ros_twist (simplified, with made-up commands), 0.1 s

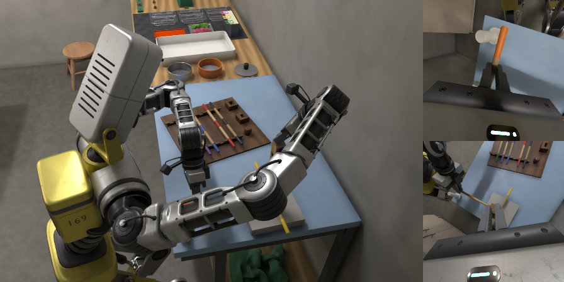R 496 -130 318, -24 48 -84, 89 45 1, 8. L 262 -74 106, -8 -36 -93, 21 90 -37, 10. Base. Camera -23 -724 1005, 34 66 -68, 89 -45 0

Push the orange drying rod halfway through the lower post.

right_twist: {linear: {x: 0.000, y: 0.000, z: 0.000}, angular: {x: 0.00, y: 0.00, z: 0.00}}
right_gripper: {position: 0.000}
left_twist: {linear: {x: 0.025, y: -0.012, z: 0.002}, angular: {x: 0.00, y: 0.00, z: 0.00}}
left_gripper: {position: 0.000}
cmd_vel: {linear: {x: 0.000, y: 0.000}, angular: {z: 0.00}}
